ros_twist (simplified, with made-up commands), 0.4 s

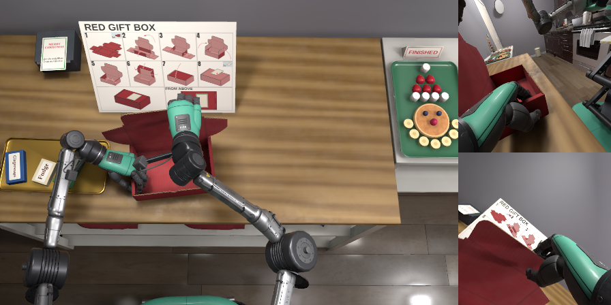R 656 -56 1120, 45 3 -89, 89 9 45, 16, tips 16 29 124, 21 60 126, 4 61 125, -12 61 122, -27 71 110. L 523 96 897, -43 -19 -88, 2 98 -22, 2, tips 17 -43 121, 19 -61 125, 5 -59 124, -13 -57 121, -27 -57 109. Base. Camera 209 -161 2164, 31 -1 -95, -3 -100 0

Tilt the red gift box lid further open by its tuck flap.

right_twist: {linear: {x: -0.009, y: 0.000, z: -0.006}, angular: {x: 0.02, y: -0.31, z: 0.00}}
right_gripper: {position: 0.000}
right_thumb: {thumb_x: 0.000, thumb_y: 0.015, thumb_z: 0.000}
right_index: {index_x: 0.000, index_y: -0.018, index_z: 0.001}
right_middle: {middle_x: 0.000, middle_y: -0.016, middle_z: 0.000}
right_ring: {ring_x: 0.000, ring_y: -0.018, ring_z: 0.000}
right_little: {little_x: 0.000, little_y: -0.020, little_z: 0.000}
left_twist: {linear: {x: 0.000, y: 0.000, z: 0.000}, angular: {x: 0.00, y: 0.00, z: 0.00}}
left_gripper: {position: 0.000}
left_thumb: {thumb_x: 0.000, thumb_y: 0.000, thumb_z: 0.000}
left_index: {index_x: 0.000, index_y: 0.000, index_z: 0.000}
left_middle: {middle_x: 0.000, middle_y: 0.000, middle_z: 0.000}
left_ring: {ring_x: 0.000, ring_y: 0.000, ring_z: 0.000}
left_little: {little_x: 0.000, little_y: 0.000, little_z: 0.000}
cmd_vel: {linear: {x: 0.000, y: 0.000}, angular: {z: 0.000}}
